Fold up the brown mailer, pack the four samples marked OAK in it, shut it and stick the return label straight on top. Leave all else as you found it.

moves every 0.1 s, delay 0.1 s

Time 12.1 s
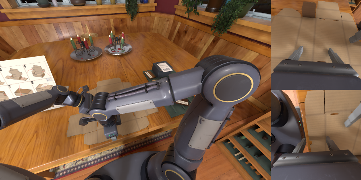C546 R474626299498600505470495595070e546537292 L452629335565573520529500404090e408545258 E483546

R500500500
hold
hold
hold
R500501501
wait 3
R500507501
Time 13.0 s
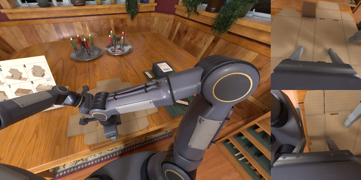C546 R474626299498600505471495595070e546537292 L452629335565573520529500404090e408545258 E483546

R499515502
R499514502
R499509502
R498505507 L500511498
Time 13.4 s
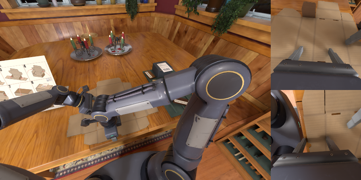C546 R473631300498600505471495595070e544537294 L452629335565573520529500404090e408545258 E483546

R497502511 L501511497
R497500511
R498498508
R498493508
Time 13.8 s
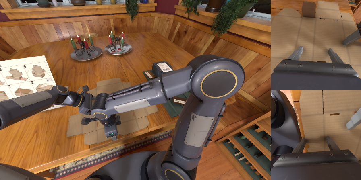C546 R473631301499600503470497595072e543538295 L452629336565573520529500404090e408545258 E483546

R498489508
R497487508
R497486509
R496486511
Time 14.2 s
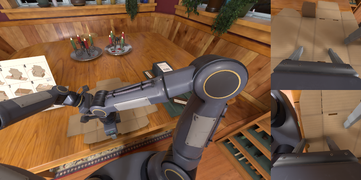C546 R473628302500600503470497595072e544537294 L452629336565573521530500405090e408545258 E483546

R496488511
R498498505
R501510499
R507517496
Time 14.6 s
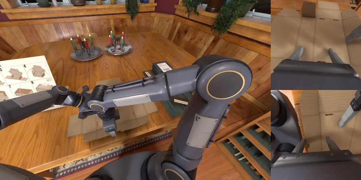C546 R472624303500600503470497595072e545537294 L452630336565573521530500405090e408545258 E483546

R514518497
R520512502
R521506506
R514502508
